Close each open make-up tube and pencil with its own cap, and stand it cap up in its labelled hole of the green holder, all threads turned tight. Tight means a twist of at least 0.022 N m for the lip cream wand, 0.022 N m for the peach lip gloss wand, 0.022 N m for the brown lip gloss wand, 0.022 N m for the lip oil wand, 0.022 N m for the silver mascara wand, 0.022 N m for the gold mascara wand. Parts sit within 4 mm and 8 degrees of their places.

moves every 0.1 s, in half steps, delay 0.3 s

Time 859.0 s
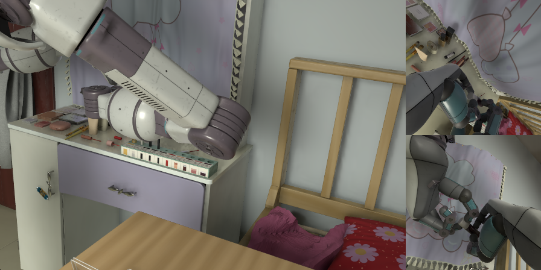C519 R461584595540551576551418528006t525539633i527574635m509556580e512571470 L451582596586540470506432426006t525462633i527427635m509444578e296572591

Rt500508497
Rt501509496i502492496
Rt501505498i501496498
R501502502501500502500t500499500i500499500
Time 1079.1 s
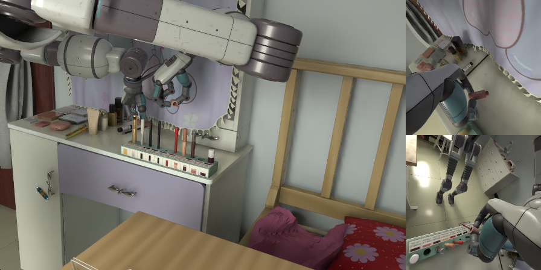C519 R481587568516596521406521473005t524539633i527574635m509555578e534525464 L450621611529593479551466421005t523461632i527426635m509444578e335554607

R502496514519536498500 L511476480487532475500
R501496513522536499500 L510480478486530473500
R501496513523536498500 L510478478485530472500
R501496513524536500500 L508480479487528471500
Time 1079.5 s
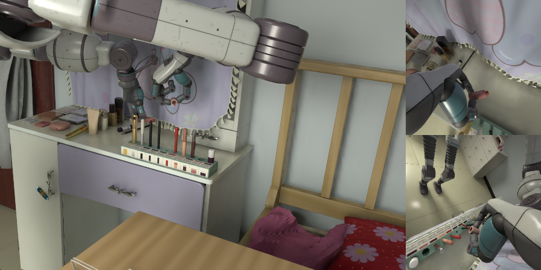C519 R482586571523594526403524498005t524539633i527574635m509555578e535525457 L452616607535586464529453417005t523461632i527426635m509444578e325552608

R501496513524536500500 L511478480488528468500
R501498513524536500500 L511480480488528468500
R501498513524534500500 L511480480487526466500
R502496514527532501500 L511480480487524466500e465512489
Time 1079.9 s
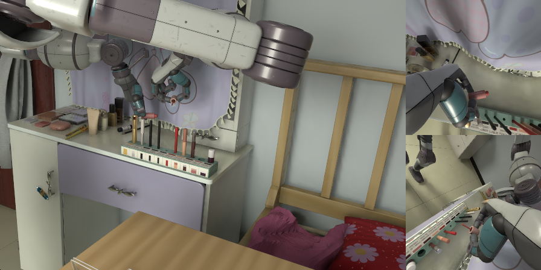C519 R483584574533588533407523529005t524539633i527574635m509555578e535526450 L455610601541574447499443418005t523461632i527426635m509444578e317553607

R501498513527532501500e496520476 L510482478487522466500
R501496513528532503500 L510480478488522468500
R503496512529532502500 L509484481489518470500
R503498512529532502500 L508488488491512475500
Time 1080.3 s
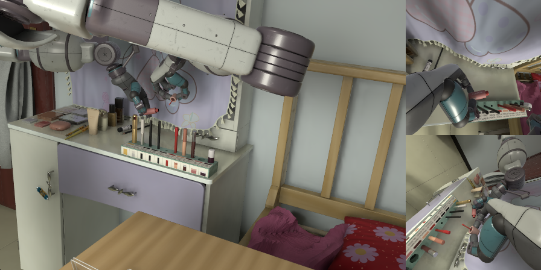C519 R483583578541583538418516554005t524539633i527574635m509555578e535529445 L457605596545560434471440425005t523461632i527426635m509444578e309556604

R501498513529532502500 L505494491495508483500
R501498513530532504500
R501498513532530503500
R503500512532528503500 L500500500
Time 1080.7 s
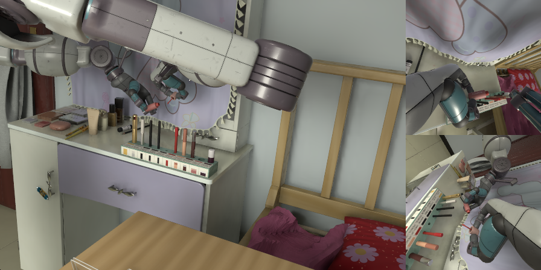C519 R484582580548576543432502573005t524539633i527574635m509555578e533535440 L459601592546547425450443434005t523461632i527426635m509444578e306559602

R501498513534528502500
R501498513534528502500
R501500513534528502500e462576499
R504500514535526504500
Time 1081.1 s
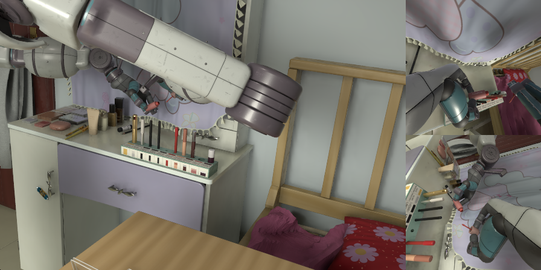C519 R485581583555569547449483584005t524539633i527574635m509555578e529547438 L459600592547544423447445436005t523461632i527426635m509444578e305560601

R501500513535526504500
R498502514535524504500
R493504514533522505500
R489512514528518503500 Lt503487495
